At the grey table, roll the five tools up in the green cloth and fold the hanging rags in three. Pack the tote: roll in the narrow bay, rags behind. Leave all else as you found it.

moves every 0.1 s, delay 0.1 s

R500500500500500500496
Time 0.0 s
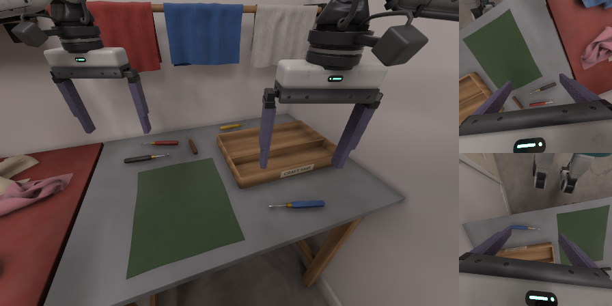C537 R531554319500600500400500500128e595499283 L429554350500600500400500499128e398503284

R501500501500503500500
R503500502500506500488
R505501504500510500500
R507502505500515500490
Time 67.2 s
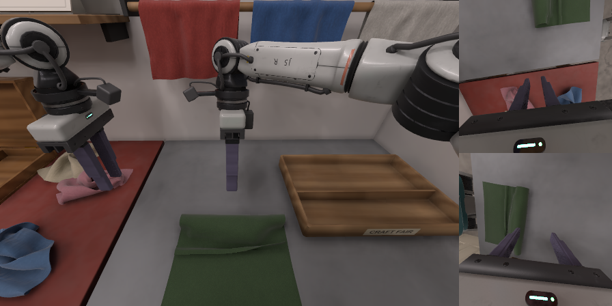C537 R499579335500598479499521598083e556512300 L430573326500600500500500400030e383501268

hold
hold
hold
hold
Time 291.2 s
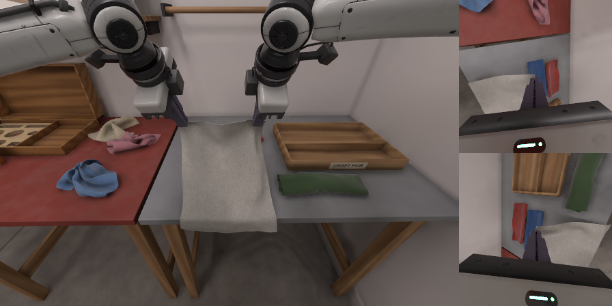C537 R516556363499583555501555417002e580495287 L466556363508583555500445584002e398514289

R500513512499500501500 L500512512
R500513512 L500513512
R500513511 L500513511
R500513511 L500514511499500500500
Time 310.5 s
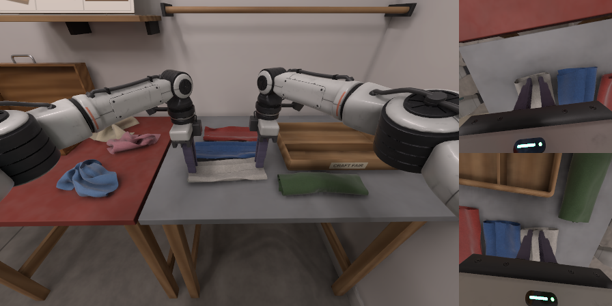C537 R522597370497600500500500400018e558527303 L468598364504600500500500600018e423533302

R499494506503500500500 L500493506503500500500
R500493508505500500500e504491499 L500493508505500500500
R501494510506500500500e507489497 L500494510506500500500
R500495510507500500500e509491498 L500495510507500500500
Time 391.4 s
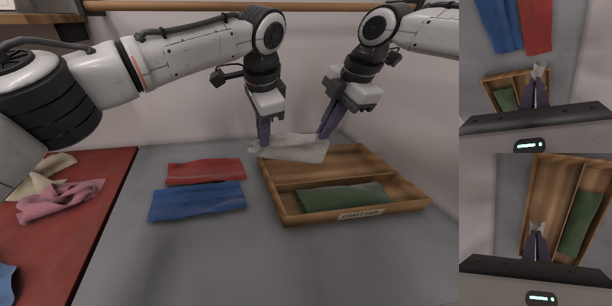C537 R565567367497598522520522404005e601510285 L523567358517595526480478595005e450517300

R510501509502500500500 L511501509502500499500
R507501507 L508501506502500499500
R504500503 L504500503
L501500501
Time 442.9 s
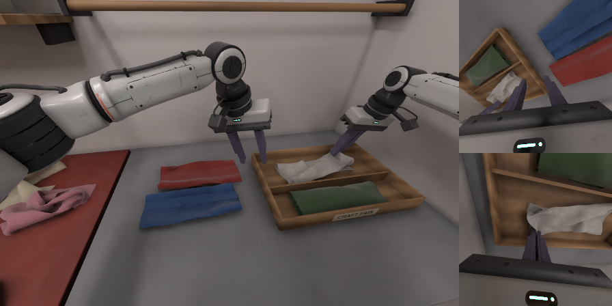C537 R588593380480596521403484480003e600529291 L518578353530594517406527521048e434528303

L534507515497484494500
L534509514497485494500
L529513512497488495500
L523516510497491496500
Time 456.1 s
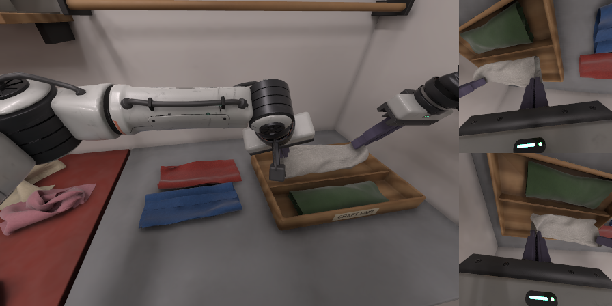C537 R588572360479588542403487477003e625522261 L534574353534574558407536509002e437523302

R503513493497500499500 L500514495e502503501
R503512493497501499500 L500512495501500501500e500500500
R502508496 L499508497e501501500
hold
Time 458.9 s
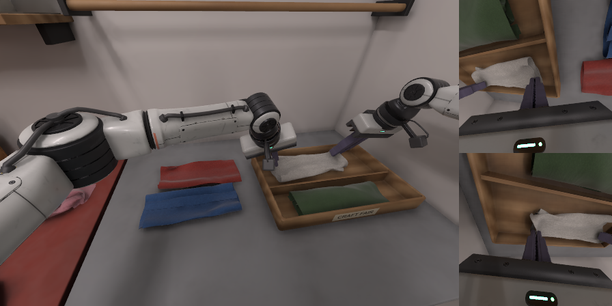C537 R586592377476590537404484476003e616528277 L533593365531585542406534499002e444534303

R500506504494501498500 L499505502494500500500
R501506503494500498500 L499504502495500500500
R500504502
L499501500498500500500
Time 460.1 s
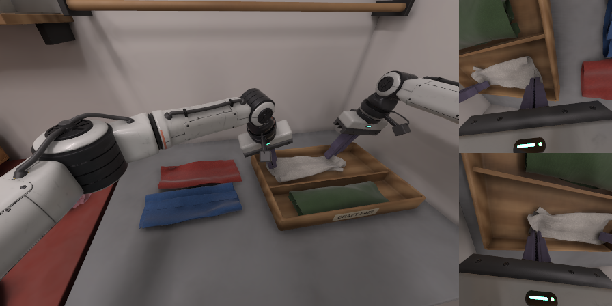C537 R583596378479596520403483480003e602529290 L532595366532588534407535496002e447536303

hold
R499500500
hold
hold
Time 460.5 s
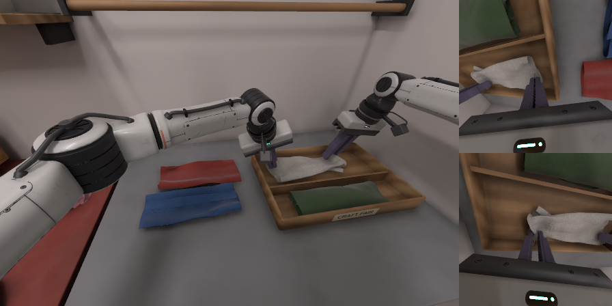C537 R583596378479596519403483480013e602529290 L533595366532588534407535496002e447536303

R500497501
R500495501
R500493501
R501494501
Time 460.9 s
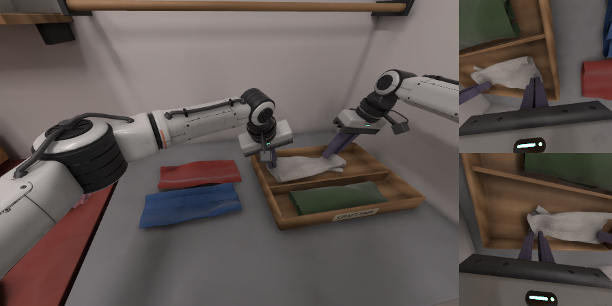C537 R583594378479596520403483480013e601528290 L533595366532588534407535496002e447536303

R501496501
hold
hold
hold
R501501501499500499495
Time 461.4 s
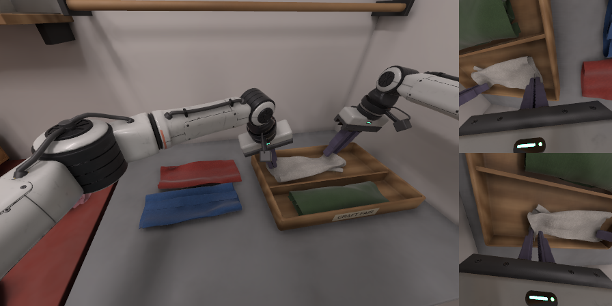C537 R583593378479596520403483480013e601528290 L533595366532588534407535496002e447536303

R502501501
R502501500
hold
hold
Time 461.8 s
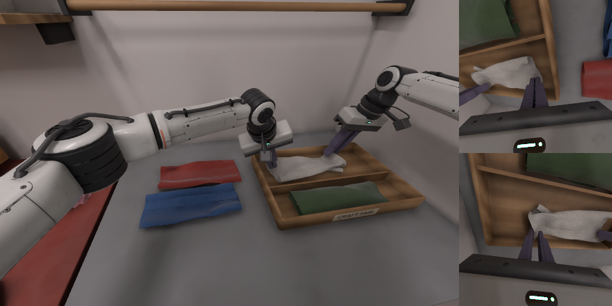C537 R584593379480596519403484480012e600528291 L533595366532588534407535496002e447536303

R500500500500500500497
hold
hold
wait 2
R502495500500500500504
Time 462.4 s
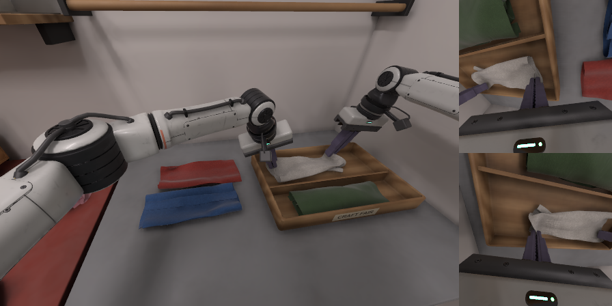C537 R584593379480596519403484480002e600528291 L533595366532588534407535496002e447536303

R504491499
R504488498
R503488497
R502489496501500500500
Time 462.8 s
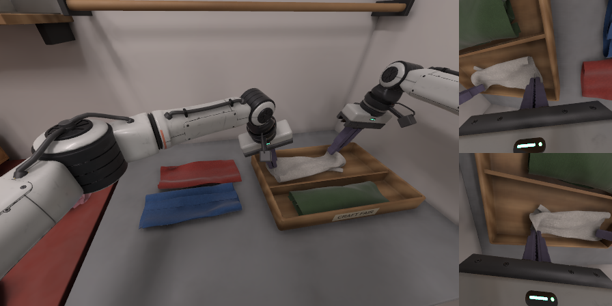C537 R585590378480596519403484480002e600527290 L533595366532588534407535496002e447536303

R502490495
R502490495502500501500e510492491
R502490495502500501500
R501494496
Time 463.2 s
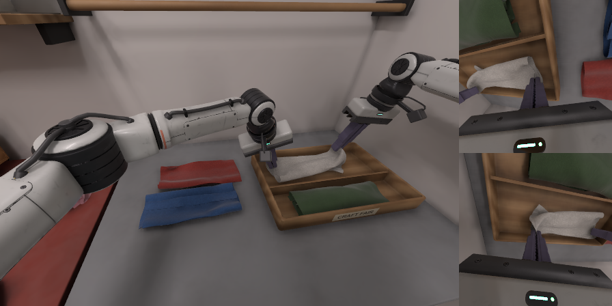C537 R586585376479596521403484480002e605523286 L533595366532588534407535496002e447536303

hold
hold
hold
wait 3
R500501500501500500500
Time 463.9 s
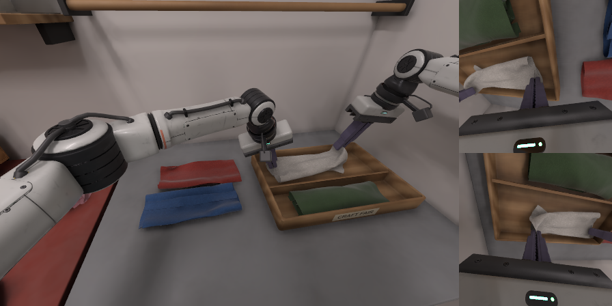C537 R586584375479595522403483480002e605523286 L533595366532588534407535496002e447536303

hold
R500500499
hold
hold
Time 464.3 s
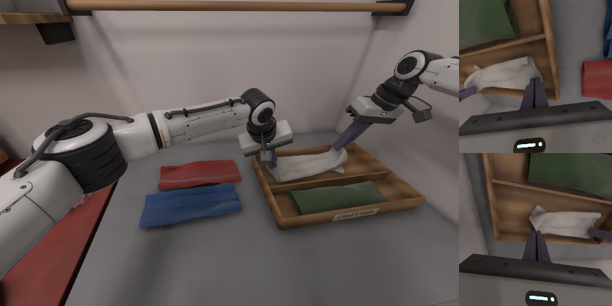C537 R586584375479595522403483480002e606523285 L533595366532588534407535496002e447536303

R500502502
R500504504
R500507505
R500510505
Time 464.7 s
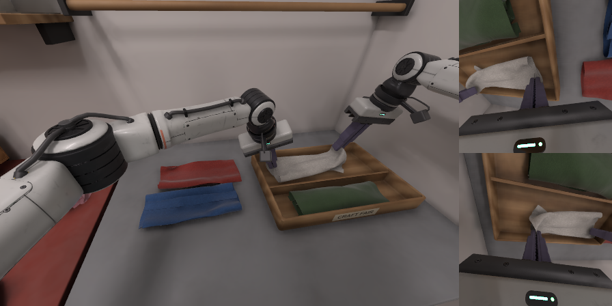C537 R586585376479595522403483480002e605524286 L533595366532588534407535496002e447536303

R500511505
R500510505
R499510504499499500500
R499510504499499501500
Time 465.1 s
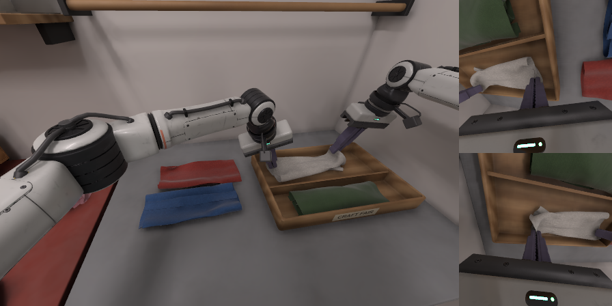C537 R586590378479595522404483480002e603526288 L533595366532588534407535496002e447536303

R499510503498500501500
R500509502498500501500
R500507501498499501500
R501505501499500501512
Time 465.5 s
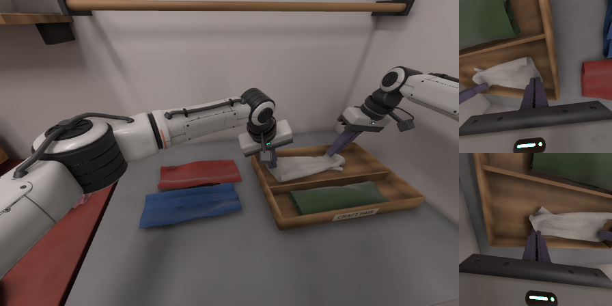C537 R586594379477596519404481479002e600529291 L533595366532588534407535496002e447536303

R502503502
R503503501
hold
hold
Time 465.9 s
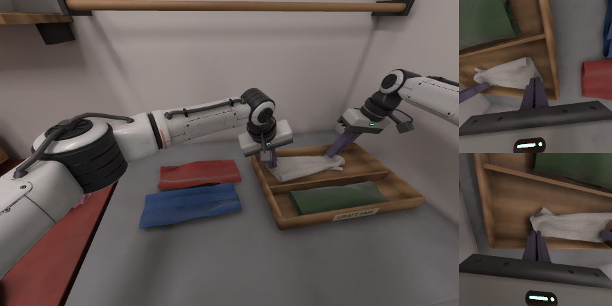C537 R586596380476595518404480480014e598530292 L533595366532588534407535496002e447536303

hold
R501499500
R503499501
R506499501
R508500501500500499500
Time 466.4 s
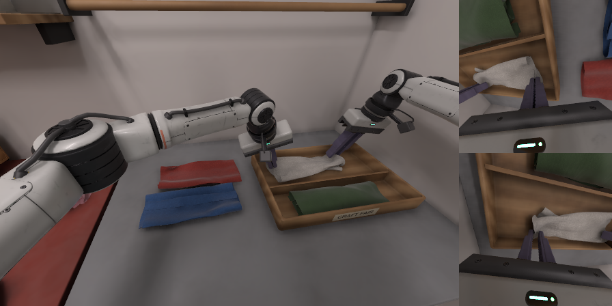C537 R587595380477595519404480480014e598530292 L533595366532588534407535496002e447536303

R510499501
R511497501500500498500
R511496500499501497500
R510494498498501496500
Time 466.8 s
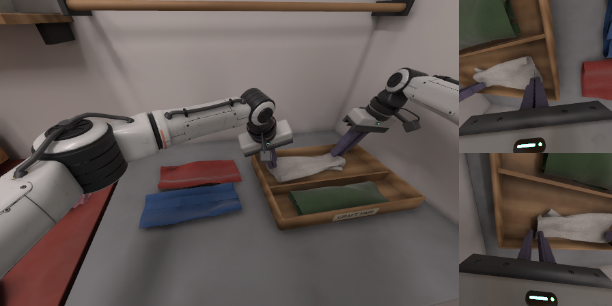C537 R592595380479596518404483480014e596530294 L533595366532588534407535496002e447536303

R509493497498501496497
R506492496498501496497
R504491494498500496496
R503491493498500497500
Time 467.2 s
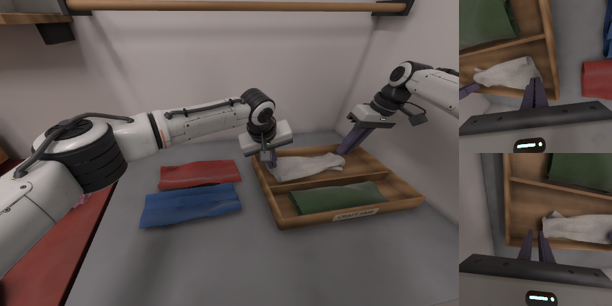C537 R595591379485598516402488482014e595528293 L533595366532588534407535496002e447536303

R502491492498500498500
R502492493498500498500
R502493494499501498500
R501495495499500499500
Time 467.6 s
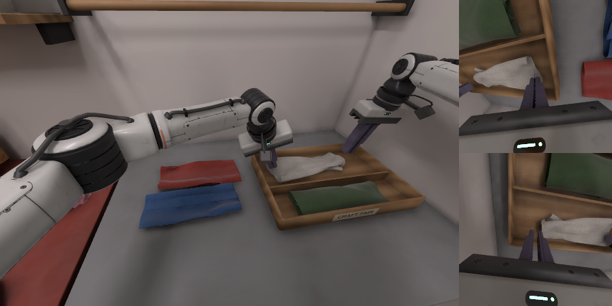C537 R596588376488598513402491482010e597526292 L533595366532588534407535496002e447536303

R500496496499500499500
R500498498499500500503
hold
hold
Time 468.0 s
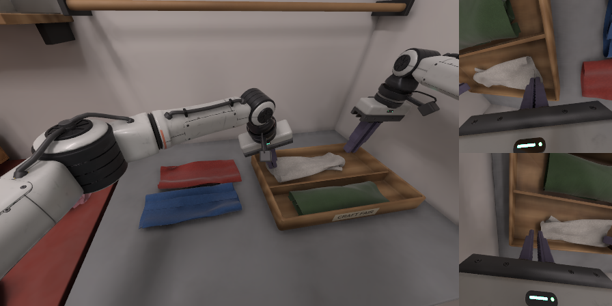C537 R596586374489599512402491482010e598525291 L533595366532588534407535496002e447536303

hold
R500500500500500500503
R500500500500500500496
hold
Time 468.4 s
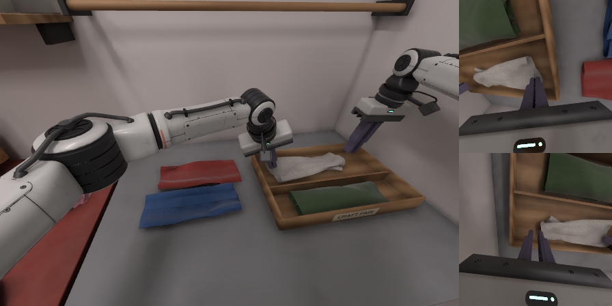C537 R596586374489599512402491482013e598525291 L533595366532588534407535496002e447536303

hold
R499500497499500499500e501496498
R499500493498500498497e503494497
R498501488496501497500e504495496
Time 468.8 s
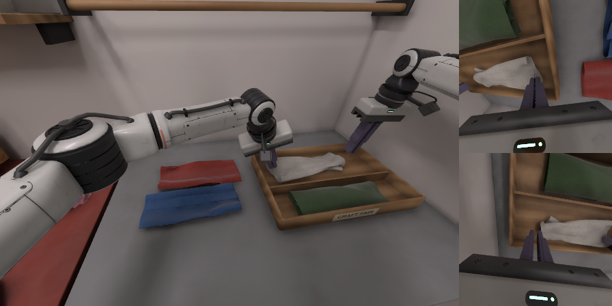C537 R596586374490599511402492482009e598524291 L533595366532588534407535496002e447536303

R497502486495501497497e504497496
R496503486495500497500e503497497
R495505486495500497500e502497498
R494506486494500497500
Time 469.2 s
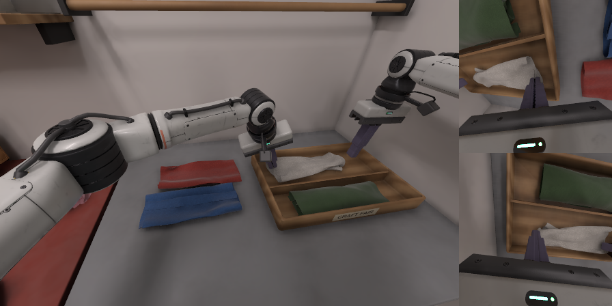C537 R595587368494600505401495483000e600522290 L533595366532588534407535496002e447536303

R493506487494500497500
R491507489495500497500
R491508490495500497500
R492510494496500498500
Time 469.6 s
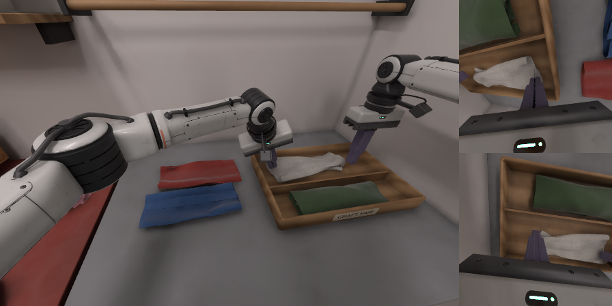C537 R592590363499600497401499484000e600522290 L533595366532588534407535496002e447536303

R493512499498500499500
R495512502
R496510503
R498508503
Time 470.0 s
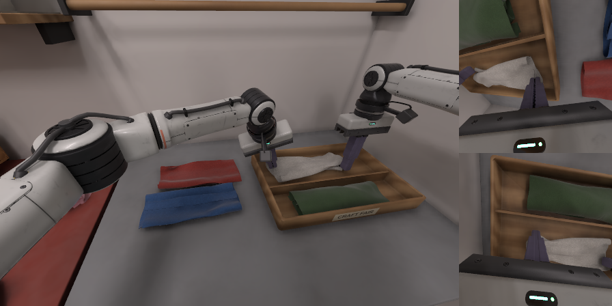C537 R589595361501600493401500484000e597524291 L533595366532588534407535496002e447536303

R499507501
R500504500
hold
hold
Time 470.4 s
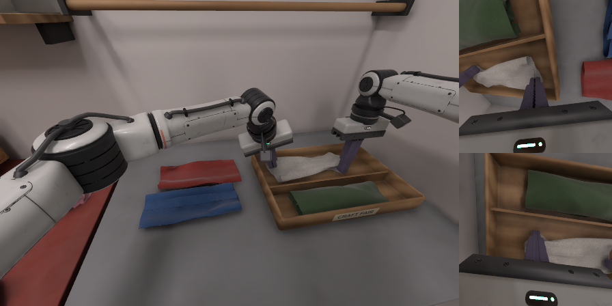C537 R588598362501600493401500484000e597525292 L533595366532588534407535496002e447536303

hold
R500501500
R500502500
R500503500
hold
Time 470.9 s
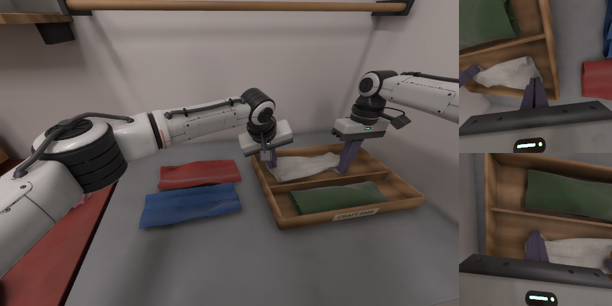C537 R588598362501600493401500484000e597525292 L533595366532588534407535496002e447536303

R500502500
R500503500
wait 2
R501503499
R503503498
R505502496
R506502495
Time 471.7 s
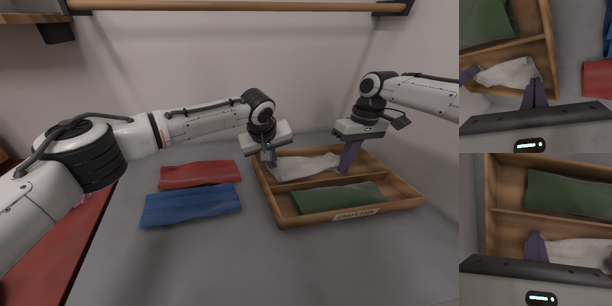C537 R589598362501600494401500484000e599525291 L533595366532588534407535496002e447536303

R506503495
R506502495
R506503495
R506503495
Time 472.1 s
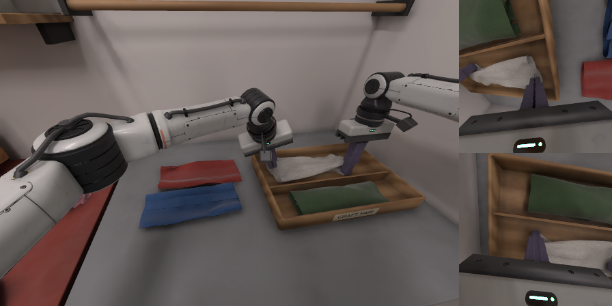C537 R591598360501600494401500484000e600525290 L533595366532588534407535496002e447536303

R506502495
R506503495
R506502495
R507502495
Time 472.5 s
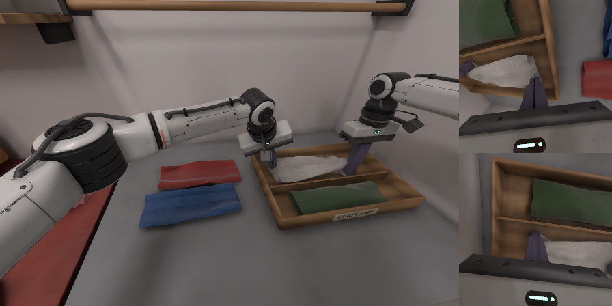C537 R593598358501600494401500484000e603525288 L533595366532588534407535496002e447536303

R506502495
R506503495
R506503496
R504502497
